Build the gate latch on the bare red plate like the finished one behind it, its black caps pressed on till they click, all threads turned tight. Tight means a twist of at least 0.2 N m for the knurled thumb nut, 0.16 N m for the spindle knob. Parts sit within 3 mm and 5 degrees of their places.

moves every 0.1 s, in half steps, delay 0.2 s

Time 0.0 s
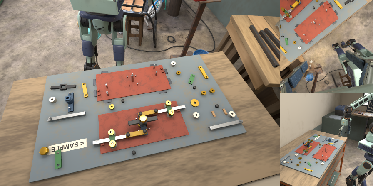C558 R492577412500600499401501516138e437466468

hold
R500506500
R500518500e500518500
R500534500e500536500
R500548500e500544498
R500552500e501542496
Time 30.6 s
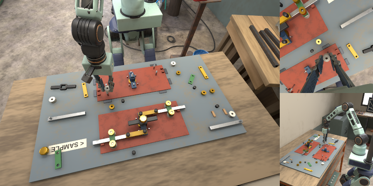C558 R463632335500600499400500502026e477506403

hold
hold
hold
R500504498
R499508496
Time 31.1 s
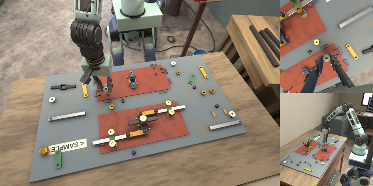C558 R463633336500600499400500502026e476506402

R499516496
R500520498
R500530500
R500536502
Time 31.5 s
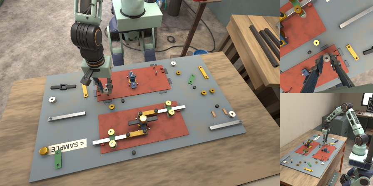C558 R463635335500600499400500502026e476508400

R500532500
R500522498
R500512498
hold
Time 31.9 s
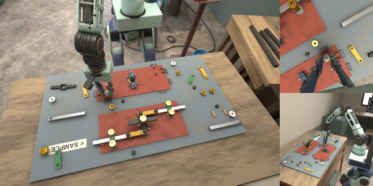C558 R463642335500600499400500502026e475511397

hold
R500500500500502500510
R500500500500502500509
hold
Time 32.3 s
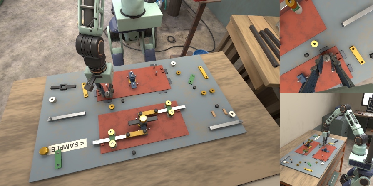C558 R463643335500600499400500503026e475511397

hold
hold
hold
hold
hold
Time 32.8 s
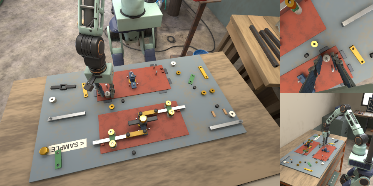C558 R463643335500600499400500503036e475511397

hold
R500476500
R492452498
R464432496500504502503
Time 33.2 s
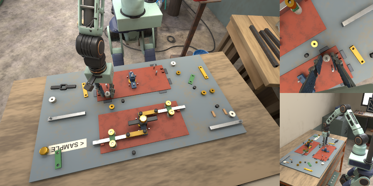C558 R463641335500600499400500503035e476511398

R432432492500508500505
R400444489500512500500
R382466486500512500504
R372486484500514500500
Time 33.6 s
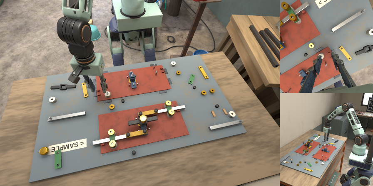C558 R446626333499600499400499510042e472507403

R372498486500516500500
R372506486500516500500
R372512484500514500500
R380522486500512502500
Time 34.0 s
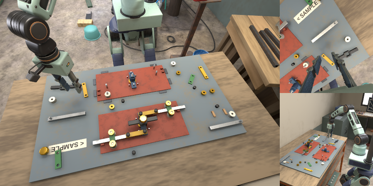C558 R422626330500600499402500520044e459515399

R392530487500512502500
R428532491498508501500
R462532495498504501500
R486518497
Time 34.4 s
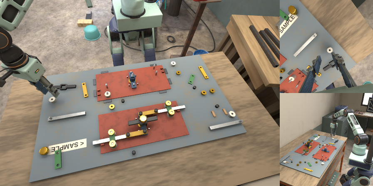C558 R400631328500600500404500528044e448529395

hold
R500500500
hold
hold
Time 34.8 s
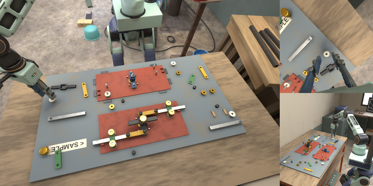C558 R398634328499600499404500528044e447531394

hold
R498522500
R498542500502502500500
R500548500
R500538500
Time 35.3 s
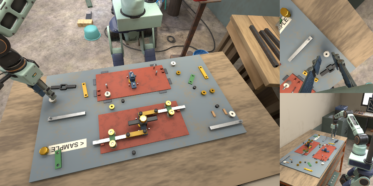C558 R398637328499600499404499528044e446534393

R500524500
hold
hold
R502498500500500500471
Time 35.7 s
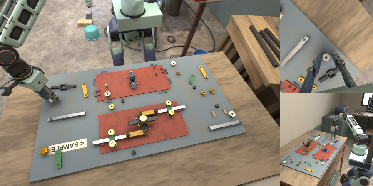C558 R397644328499600500404499529044e445536391

R500500500
hold
hold
hold
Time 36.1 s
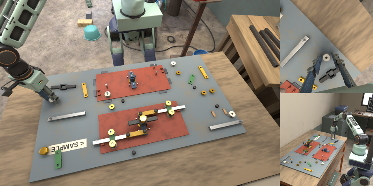C558 R398644327499600500404499529033e445536392

hold
hold
hold
R509482504
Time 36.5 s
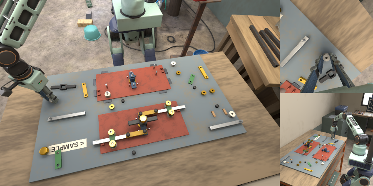C558 R397644327499600500404499529026e445536391

R523464507
R554454515
R583458524500500500500
R601462532
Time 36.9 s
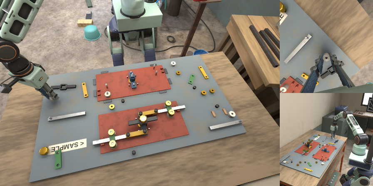C558 R403638329499600500404499529026e449529394

R611468535
R615478535
R615482535e551446535
R613486535
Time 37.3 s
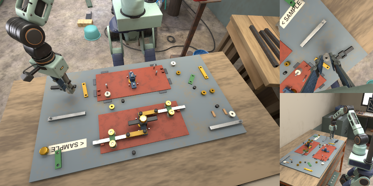C558 R427631336498600499404499529026e463512401

R613492535
R610500532
R596506529
R565516522
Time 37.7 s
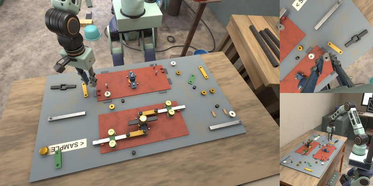C558 R451629344498600499404499529026e474503408

R534520512
R512516503
R504506499
hold
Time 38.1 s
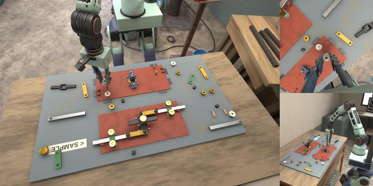C558 R460633347499600500404499529026e478502408

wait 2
R499504498
R499508498
R500514498
R500520500
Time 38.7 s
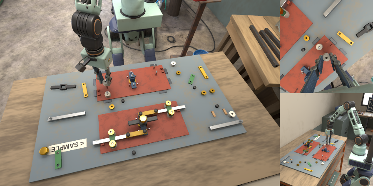C558 R461633346499600500404499529026e478502407

R500532500
R500536500
R500532500
R500524502
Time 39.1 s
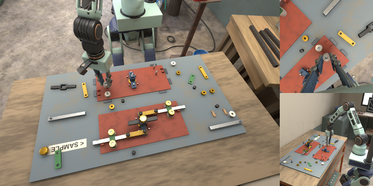C558 R460639346499600500404499529026e477505404

R500512502
hold
hold
R500500500500500500510
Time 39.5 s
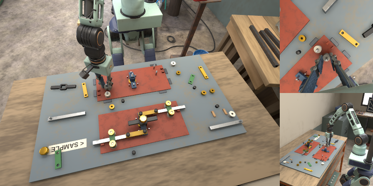C558 R460643346499600499404499529026e476506402

R500500500500500500509
hold
hold
hold
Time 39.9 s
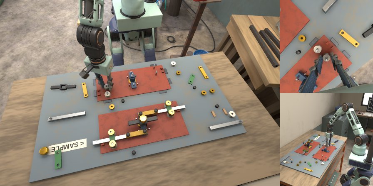C558 R460643346499600499404499529035e476506402

hold
R500476500
R500450500
R500424500
R500416500
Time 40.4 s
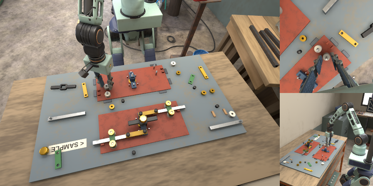C558 R460637346499600499404499529035e477504405

R500428500
R500448500
R500474498
hold
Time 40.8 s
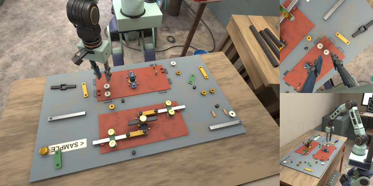C558 R460622347499600499404499529035e479498414

hold
R500500500
hold
B500502500
B500507500
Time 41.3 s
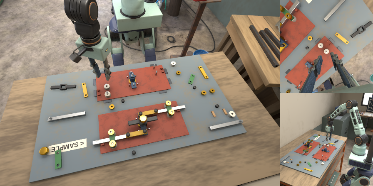C558 R460621346499600499404499529035e480498414

B500512499
B500517499
B500521499
B500525499
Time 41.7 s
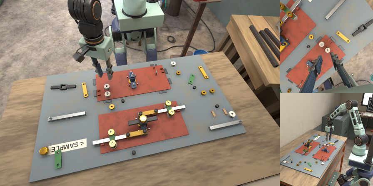C558 R465621348499600499404500529035e484498415

B500529498
B500532498
B500534498
B500536498
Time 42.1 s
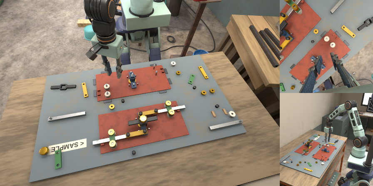C558 R476621351499600499404499529035e495498418

B500536498
B500537498
B501537498
B501537498
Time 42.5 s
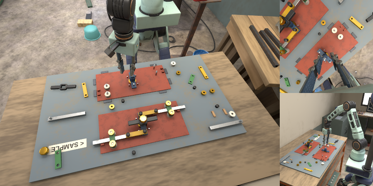C558 R490621354499600499405499530035e510498422

B500535498
B500532498
B500529498
B500527498
